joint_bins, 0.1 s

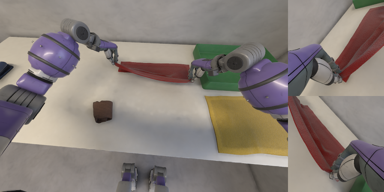R joints 61 49 -33 110 52 -71 14, 530 -206 92, 0 0 -100, 91 42 0, 1, tips 17 38 126, 21 55 126, 9 53 126, -12 47 122. L joints 72 39 -33 89 57 -73 -5, 604 212 105, 0 0 -100, -86 51 0, 0, tips 15 -39 126, 22 -54 126, 5 -54 126, -13 -47 122. Torso joints 417. Base. Head 5 58. Camera 160 6 483, 53 5 -85, 9 -100 0

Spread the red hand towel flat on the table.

137 126 129 124 131 122 127 0 128 128 128 128 128 128 128 128 128 128 128 128 133 128 129 131 127 122 135 0 128 128 128 128 128 128 128 128 128 128 128 128 128 128 128 128 128 128
